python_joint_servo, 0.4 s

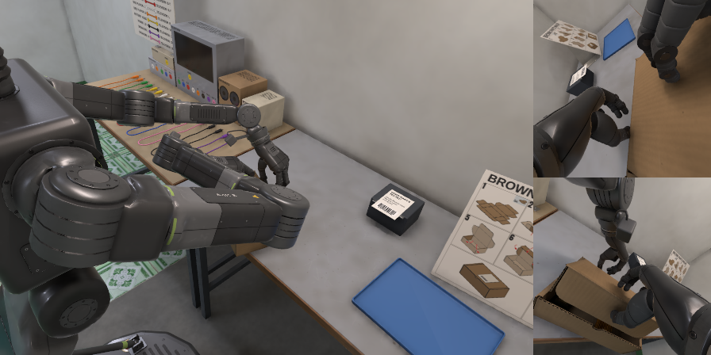R joints 64 12 -94 112 13 -113 108, 424 0 938, 27 -9 -96, 91 -30 28, 47, tips 14 16 124, 24 77 125, 6 78 124, -10 41 63, -21 40 56. L joints 62 11 -66 54 84 -60 -49, 565 -1 873, 0 0 -100, -20 98 0, 23, tips 15 -28 124, 24 -66 125, 6 -66 125, -10 -41 67, -21 -39 60. Torso joints 365. Base. Camera -44 -578 1555, 56 55 -61, 73 -68 6
right.servo_j([1.124, 0.211, -1.648, 1.947, 0.222, -1.968, 1.882])
right.gripper.move(0.047)
right.move_thumb(0.014, 0.016, 0.124)
right.move_index(0.024, 0.077, 0.125)
right.move_middle(0.006, 0.078, 0.124)
right.move_ring(-0.010, 0.041, 0.063)
right.move_little(-0.021, 0.040, 0.056)
left.servo_j([1.081, 0.195, -1.154, 0.934, 1.466, -1.044, -0.857])
left.gripper.move(0.023)
left.move_thumb(0.015, -0.028, 0.124)
left.move_index(0.024, -0.066, 0.125)
left.move_middle(0.006, -0.066, 0.125)
left.move_ring(-0.010, -0.041, 0.067)
left.move_little(-0.021, -0.039, 0.060)
torso.move(0.365)
base.move(0.000, 0.000, 0.000)

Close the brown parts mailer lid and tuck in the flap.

right.servo_j([1.121, 0.209, -1.665, 1.940, 0.195, -1.967, 1.893])
right.gripper.move(0.032)
right.move_thumb(0.016, 0.020, 0.124)
right.move_index(0.024, 0.078, 0.125)
right.move_ring(-0.010, 0.041, 0.062)
left.servo_j([1.081, 0.196, -1.154, 0.937, 1.464, -1.044, -0.852])
left.gripper.move(0.025)
left.move_thumb(0.019, -0.026, 0.125)
left.move_middle(0.006, -0.067, 0.126)
left.move_ring(-0.010, -0.040, 0.067)
